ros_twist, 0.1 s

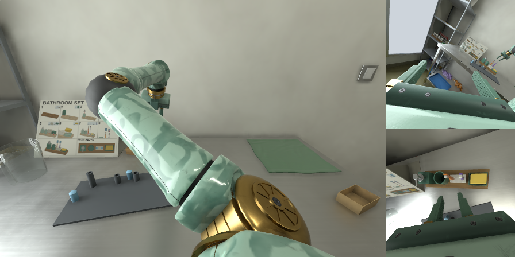R 453 -683 220, 26 -26 -93, -93 -34 -16, 33. L 365 380 193, 74 -66 -12, -62 -74 26, 110. Base. Head -75 23. Camera 118 -90 445, 24 -89 -38, -96 -26 0

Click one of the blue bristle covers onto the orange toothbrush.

right_twist: {linear: {x: 0.028, y: 0.130, z: -0.051}, angular: {x: 0.24, y: -0.25, z: -0.60}}
right_gripper: {position: 0.033}
left_twist: {linear: {x: 0.000, y: 0.000, z: 0.000}, angular: {x: 0.00, y: 0.00, z: 0.00}}
left_gripper: {position: 0.110}
cmd_vel: {linear: {x: 0.000, y: 0.000}, angular: {z: 0.00}}
head: {pan: 0.00, tilt: 0.00}
